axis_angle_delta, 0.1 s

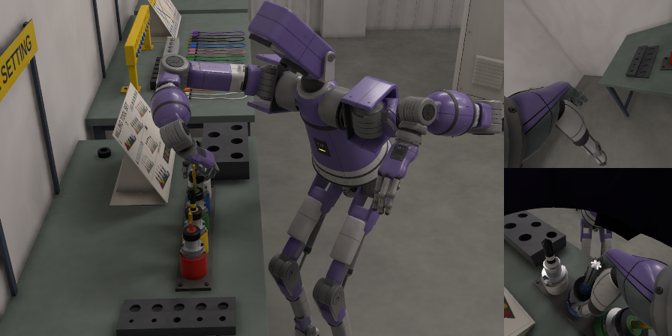R 396 -211 156, -2 -37 -93, -86 48 -17, 54, tips 16 12 124, 24 81 125, 7 81 125, -10 40 62. L 335 429 322, 0 0 -100, -99 -17 0, 96, tips 15 12 123, 21 -106 124, 4 -106 125, -13 -107 122. Base. Camera 1569 1148 1217, -62 -60 -50, -69 73 -1

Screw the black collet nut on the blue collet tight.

right position: -0.1 0.0 0.0; rotation: -0.02 0.00 1.00 27.5; thumb: 0.0 0.0 0.0; index: 0.0 0.0 0.0; middle: 0.0 0.0 0.0; ring: 0.0 0.0 0.4
left position: 0.0 0.0 0.0; rotation: -0.81 -0.57 -0.13 0.1
base: 0.0 0.0 0.0
